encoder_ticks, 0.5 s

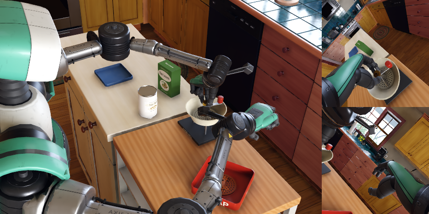R joints 88 34 -87 89 35 -35 51, 666 -7 171, 45 19 -87, 75 45 49, 43, tips 15 18 125, 24 75 125, 7 75 125, -10 40 66, -22 40 59. L joints 96 25 -95 68 63 -110 128, 594 220 117, 1 1 -100, -2 -100 -1, 16, tips 15 -31 124, 24 -62 125, 6 -61 124, -10 -40 63, -21 -39 57. Torso joints 265. Base. Camera 136 -771 922, 23 76 -61, 96 -29 0
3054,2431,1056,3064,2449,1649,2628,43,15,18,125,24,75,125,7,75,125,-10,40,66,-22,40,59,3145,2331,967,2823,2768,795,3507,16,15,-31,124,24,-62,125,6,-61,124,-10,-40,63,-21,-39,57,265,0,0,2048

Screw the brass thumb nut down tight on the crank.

3054,2430,1055,3062,2450,1650,2628,42,15,18,125,24,75,125,7,75,125,-10,41,66,-21,39,59,3178,2530,927,3111,2669,1072,3121,0,18,-56,114,22,-49,120,6,-49,119,-10,-40,58,-21,-40,53,265,0,0,2048
